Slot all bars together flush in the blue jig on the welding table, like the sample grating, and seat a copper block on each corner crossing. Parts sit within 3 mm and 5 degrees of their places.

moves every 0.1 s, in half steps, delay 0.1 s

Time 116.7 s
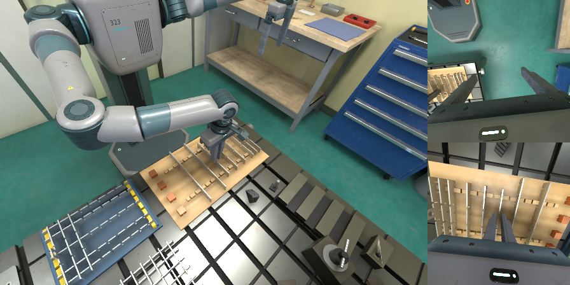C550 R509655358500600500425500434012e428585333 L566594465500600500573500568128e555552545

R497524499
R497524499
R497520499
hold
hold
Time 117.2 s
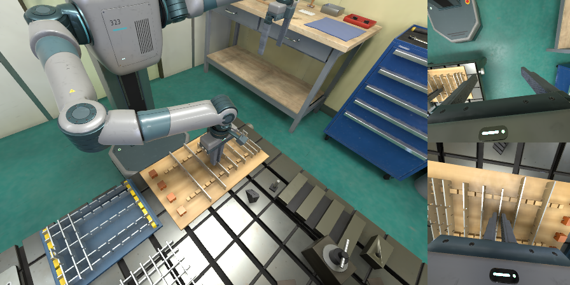C550 R509659357500600501424501435012e427587333 L566594465500600500573500568128e555552545

hold
R498500501500500500487
hold
R498498501
hold
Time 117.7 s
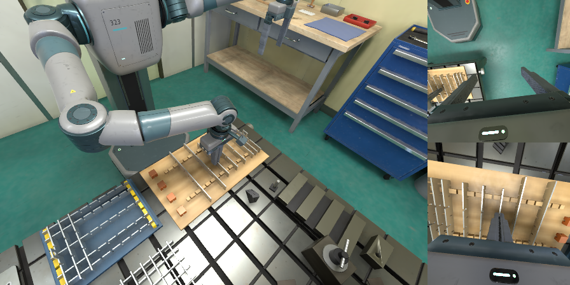C550 R509659357500600500424500435002e427588333 L566594465500600500573500568128e555552545

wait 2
R498488501
R496476500
R495454498
R488438492
R470434478
R448440462
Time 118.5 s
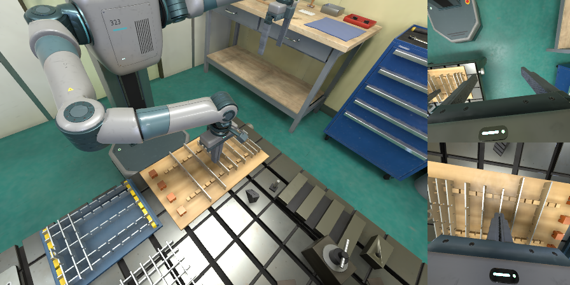C550 R509655357500600500424500435002e427585332 L566594465500600500573500568128e555552545

R421460441
R400476424
R388488412
R382494408
R380496409
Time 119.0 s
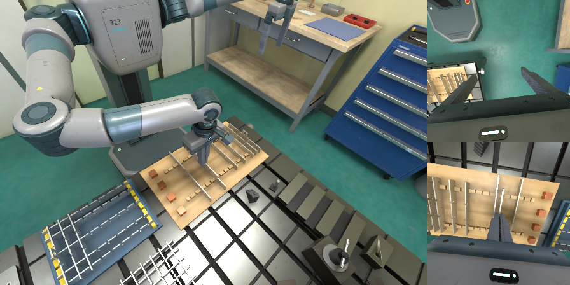C550 R492647344501600500424501435002e407581322 L566594465500600500573500568128e555552545

R378498408e379490464
R378498408
R379498407
R379498407
R379498407
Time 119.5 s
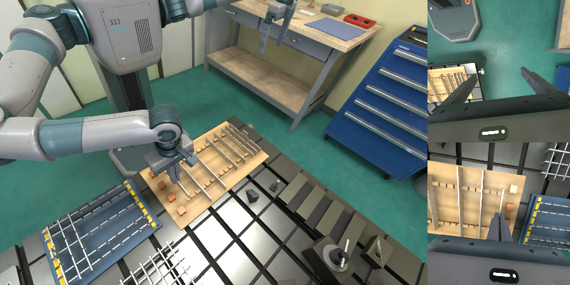C550 R469647326501600501424501435002e382580316 L566594465500600500573500568128e555552546

R379498407
R379496407
R379498407
R378498408
R378498408
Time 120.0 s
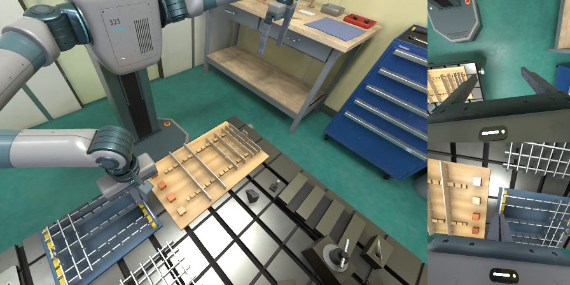C550 R449647310501600501424501435002e363579315 L566594465500600500573500568128e555552546

R379498407e412490513
R386500411e419486515
R396502420498500501500e434492514
R418512438e448498512
R442518458
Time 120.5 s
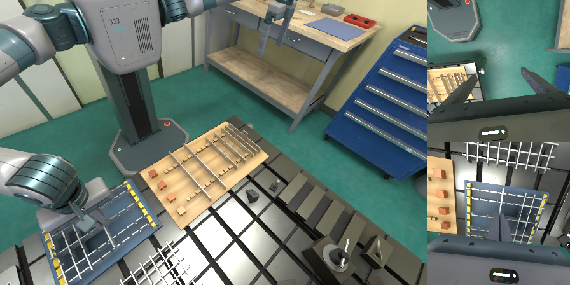C550 R425647291500600501424501435002e343577319 L566594465500600500573500568128e555552546

R465520476
R484514488
hold
hold
hold
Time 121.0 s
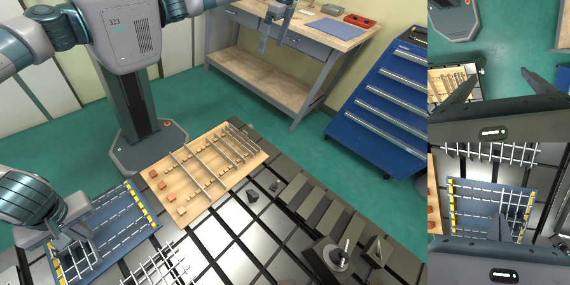C550 R419651286500600500424500435002e340578319 L566594465500600500573500568128e555552545

R499498503
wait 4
R501498502
hold
hold
R501504502500498500500
R501510502
R499518503
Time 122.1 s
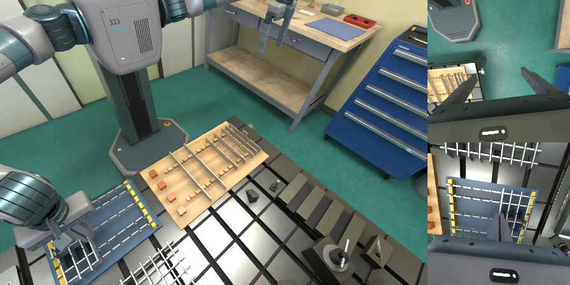C550 R419652286500600500425500434002e341578319 L566594465500600500573500568128e555552545

R499522503
R499522503
R498520501
R498520501
R498520501
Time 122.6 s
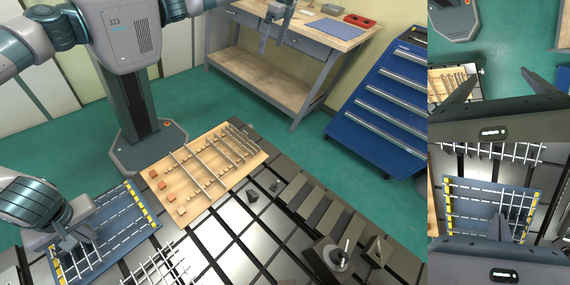C550 R419656287500600500425500434002e341580319 L566594465500600500573500568128e555552545

R499518503
R499518503500500500510
hold
hold
R500502500
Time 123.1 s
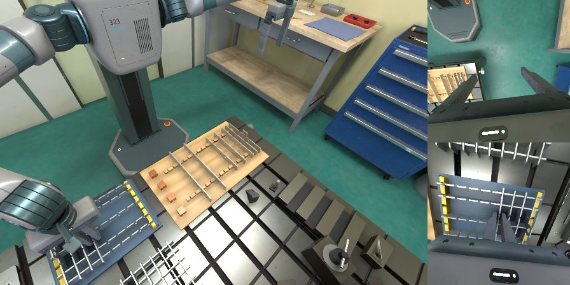C550 R419660287500600500425500434012e341581319 L566594465500600500573500568128e555552545

hold
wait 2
R498488501
R499476503
R501460502
R505452506
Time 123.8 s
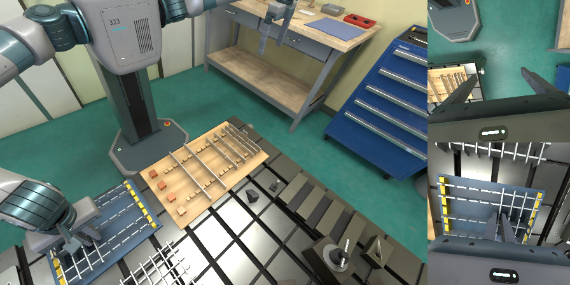C550 R419659286500600500425500434012e341581319 L566594465500600500573500568128e555552545

R522454521
R546462539
R574474561
R593486576
R607494588e587500483
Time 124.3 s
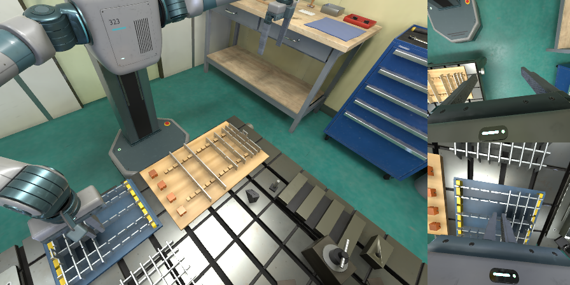C550 R425651291500600500425500434012e344579318 L566594465500600500573500568128e555552545

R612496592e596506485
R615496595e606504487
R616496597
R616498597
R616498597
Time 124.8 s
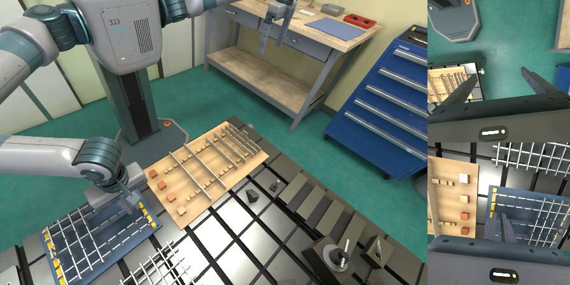C550 R449650310500600500425500434012e366580315 L566594465500600500573500568128e555552545

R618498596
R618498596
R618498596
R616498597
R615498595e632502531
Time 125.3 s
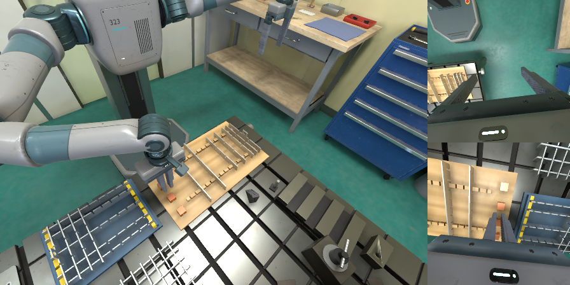C550 R472650329500600500425500434012e391582317 L566594465500600500573500568128e555552545

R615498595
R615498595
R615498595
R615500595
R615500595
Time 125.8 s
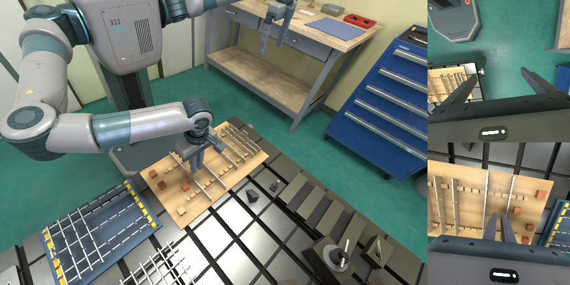C550 R495650347499600500425500434012e416583326 L566594465500600500573500568128e555552545

R609500591499502498500
R599502583
R577510564
R554518546
R529520526
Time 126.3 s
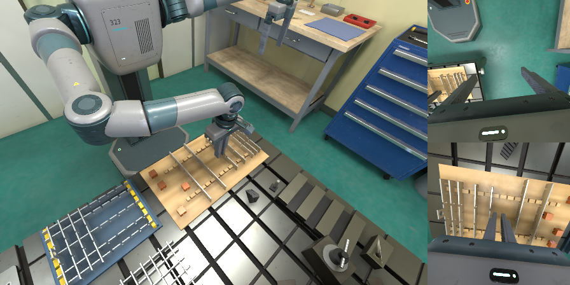C550 R515651363499600500424499435012e435584338 L566594465500600500573500568128e555552545

R515516513501500497500
hold
hold
hold
hold
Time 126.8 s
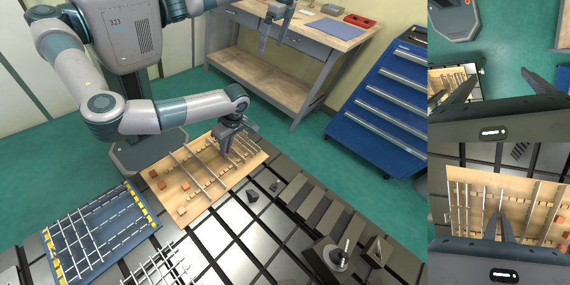C550 R518654365500600500424500435012e437585339 L566594465500600500573500568128e555552545

hold
hold
hold
R496498500
hold
hold
R496498500
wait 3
R498502501
R499508503500498500500
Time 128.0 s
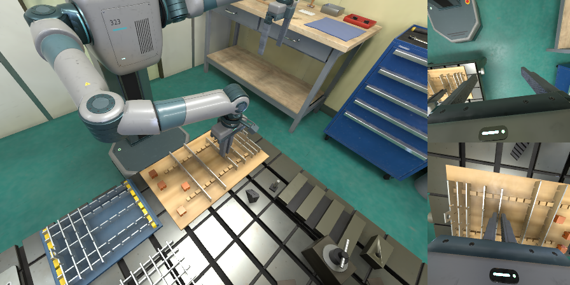C550 R518654365500600500424500435012e436585339 L566594465500600500573500568128e555552545

R499518503
R499524503
R498524501
R498520501
hold
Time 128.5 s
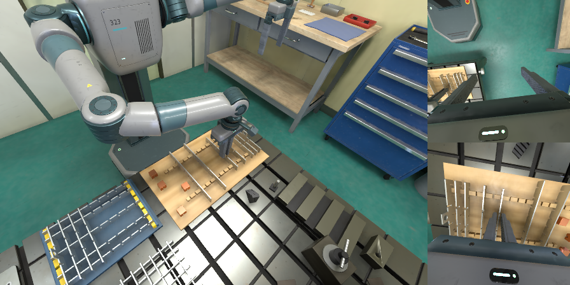C550 R518658365500600500425500434012e437587339 L566594465500600500573500568128e555552545

hold
hold
R497500499500500500487
hold
hold
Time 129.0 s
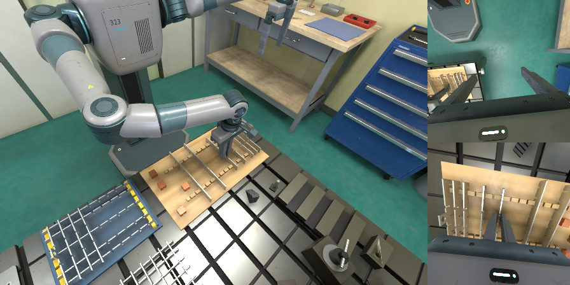C550 R518659365500600500425500434002e437588340 L566594465500600500573500568128e555552545

R498498501
hold
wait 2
R498488501
R497474499
R494452496
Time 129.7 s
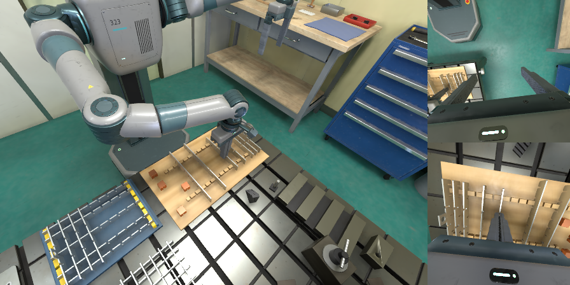C550 R518658365500600500425500434002e437587340 L566594465500600500573500568128e555552545

R485434491
R465432476
R441440456
R413462434
R395478418
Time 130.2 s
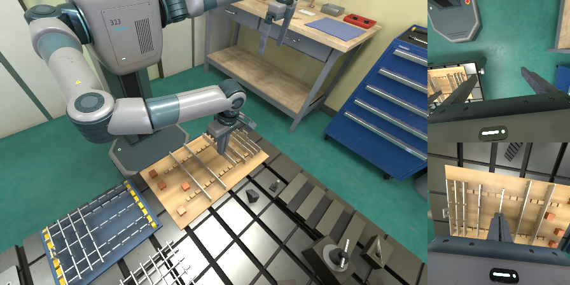C550 R511648360501600500425500434002e429581333 L566594465500600500573500568128e555552545

R382490408
R376494404
R374498405
R374498405
R373498403
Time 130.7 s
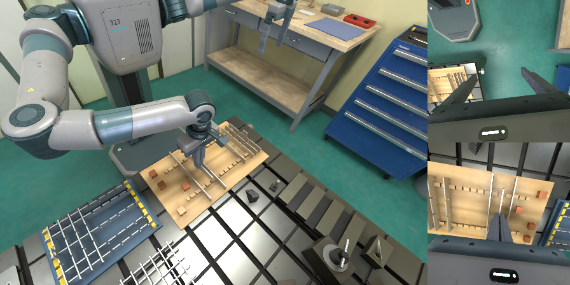C550 R488647342501600500425501434002e405581321 L566594465500600500573500568128e555552545

R375498403e375490466
R375498403
R375498403
R373496403
R373496403
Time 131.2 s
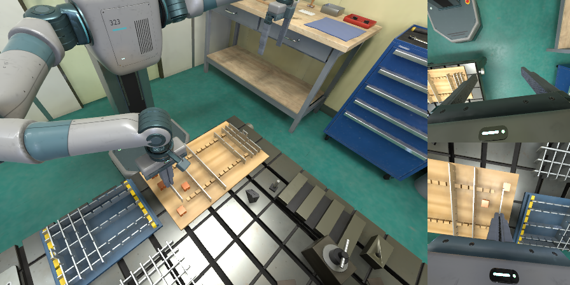C550 R464647323500600500425501434002e379580315 L566594465500600500573500568128e555552545

R373498403
R375498403
R376498404499500503500
R376498404e397488511
R383500410
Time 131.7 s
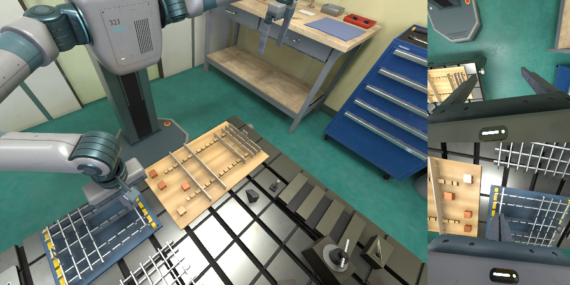C550 R440647304500600500425500434002e356579316 L566594465500600500573500568128e555552545

R393504419
R417512437
R441518456
R467518475
R484514488
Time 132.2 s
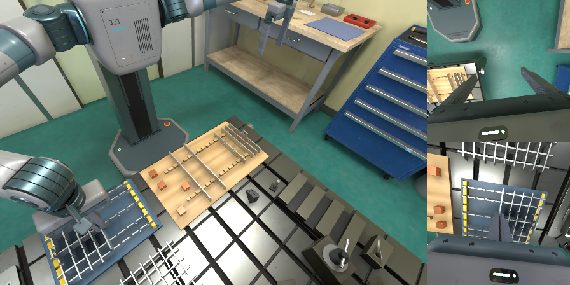C550 R425649291499600500425500434002e344578318 L566594465500600500573500568128e555552545

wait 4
R499498503
hold
R500498504
hold
hold
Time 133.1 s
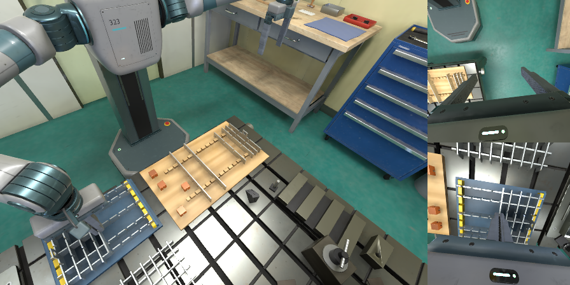C550 R424651291499600500425500434002e344579318 L566594465500600500573500568128e555552545

hold
R499504503
R500512504499500498500
R500520504
R499526503
R498524501
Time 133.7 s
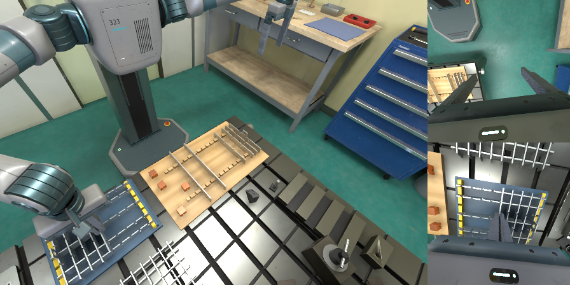C550 R424653291500600500425500434002e344580318 L566594465500600500573500568128e555552545

R498522501
R499520503
R499520503
R499520503
R499518503500500500510
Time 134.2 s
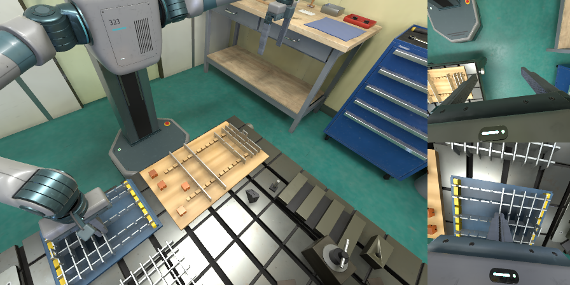C550 R424658291500600500425500434002e344582319 L566594465500600500573500568128e555552545

R499512503
hold
hold
hold
hold
hold
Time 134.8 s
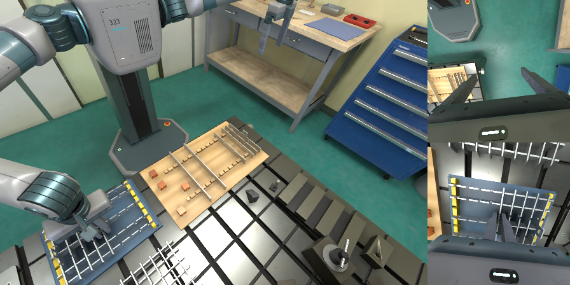C550 R424660292500600500425500434012e344583319 L566594465500600500573500568128e555552545

hold
R499498498
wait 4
R498486501
R498474501
R502458504
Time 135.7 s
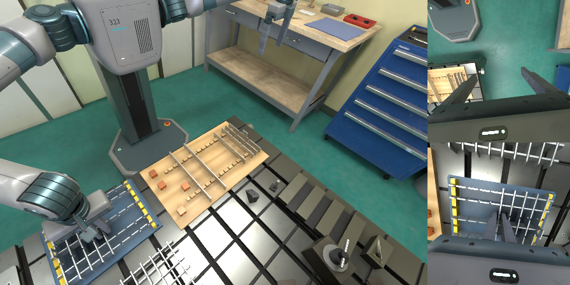C550 R424659291500600500425500434012e344582319 L566594465500600500573500568128e555552545

R508450507
R526454523
R550464543e542488490
R578478566e566490486
R598486581e583496485
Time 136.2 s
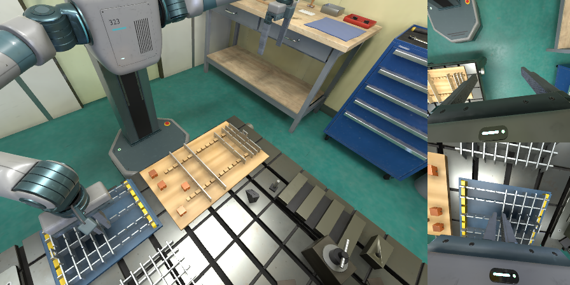C550 R429651295500600500425500434012e348579317 L566594465500600500573500568128e555552545

R612494592
R618496596
R619498598
R619498600
R619498600
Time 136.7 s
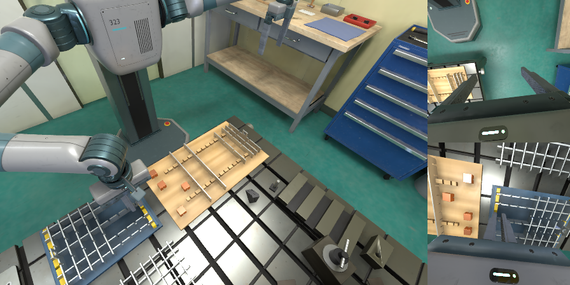C550 R449650310500600499425499434012e364580315 L566594465500600500573500568128e555552545

R621498599
R621498599
R620498597e632506522
R619498600e633500528
R619498598
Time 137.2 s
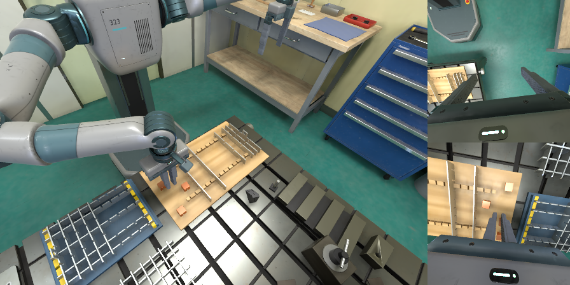C550 R473651329499600500425499434012e389582317 L566594465500600500573500568128e555552545

R619498600
R619498598
R619498598
R619498598
R619498598
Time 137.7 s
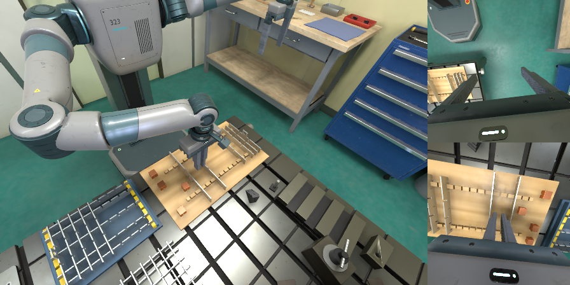C550 R499650350499600500425499434012e420583328 L566594465500600500573500568128e555552545

R619498598
R612500594
R605502587
R581510569
R558516551
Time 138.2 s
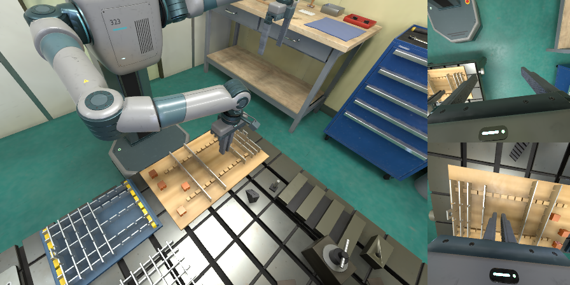C550 R521651368499600500425499434012e442583343 L566594465500600500573500568128e555552545

R533520529
R515516515
hold
hold
hold
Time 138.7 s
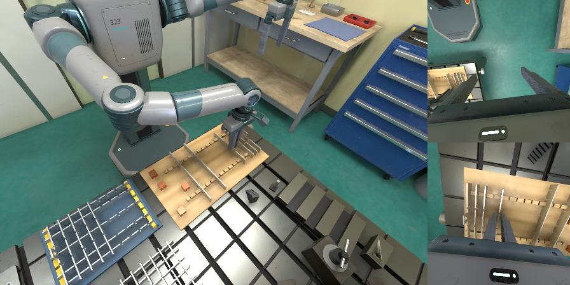C550 R527654373500600500425500434012e446585347 L566594465500600500573500568128e555552545

hold
hold
R497498499
R495498498
hold
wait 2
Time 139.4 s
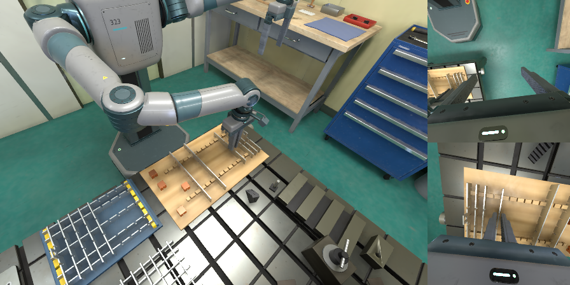C550 R527654373500600500425500434012e446585347 L566594465500600500573500568128e555552545

hold
R497502499
R497508499502500499500
R497518499
R496524500
R496524502
R498518501
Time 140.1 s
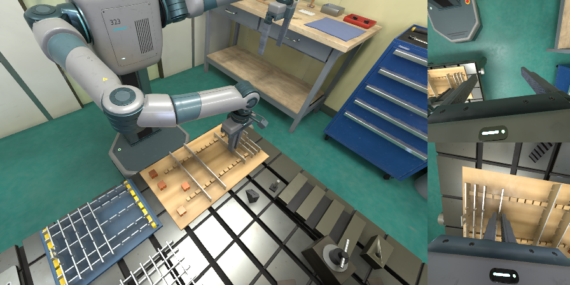C550 R527657373500600500425500434012e445587347 L566594465500600500573500568128e555552545

R498512501
hold
hold
R496498502500502500487
hold
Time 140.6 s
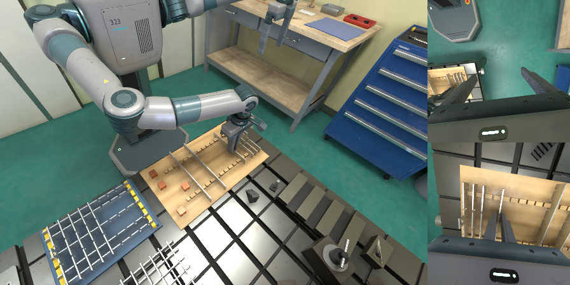C550 R527659373500600500425500434012e445588347 L566594465500600500573500568128e555552545

hold
hold
R497498499
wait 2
R497488499
R497476499
R495454498
